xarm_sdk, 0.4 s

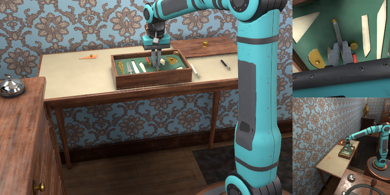R 690 -24 55, 0 0 -100, 33 94 0, 9. Camera -411 651 688, 74 -42 -53, -50 -87 -2
arm.set_servo_cartesian([690.4, -24.1, 55.3, 180.0, 0.0, 160.6])
arm.set_gripper_position(72)

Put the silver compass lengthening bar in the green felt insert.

arm.set_servo_cartesian([690.4, -24.7, 55.1, 180.0, 0.0, 160.6])
arm.set_gripper_position(110)
